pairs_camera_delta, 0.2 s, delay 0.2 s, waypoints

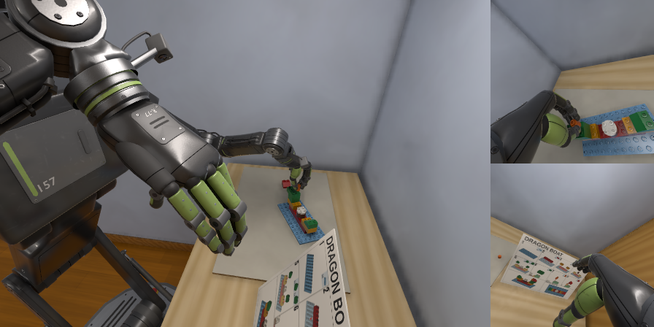R -62 61 297, 1 84 54, 91 22 -35, 96, tips 15 -12 123, 21 106 124, 4 106 125, -13 107 122, -28 104 102. L 185 77 851, 1 85 53, -84 30 -46, 6, tips 15 -36 124, 24 -56 125, 6 -58 125, -10 -43 56, -22 -42 51. Base. Camera 648, -1 -84 -54

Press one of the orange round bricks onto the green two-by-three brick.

R: position x=+0 y=+0 z=+0 rotation rx=+0.1 ry=+0.0 rz=-0.1 | L: position x=+0 y=+10 z=+8 rotation rx=-0.1 ry=-0.3 rz=-0.1 grip=-6 thumb thumb_x=+1 thumb_y=-14 thumb_z=-5 index index_x=-2 index_y=+8 index_z=-3 middle middle_x=+0 middle_y=+7 middle_z=-3 ring ring_x=+0 ring_y=+0 ring_z=+0 little little_x=+1 little_y=+1 little_z=+1 | base forward=+0 left=+0 turn_left=+0.0
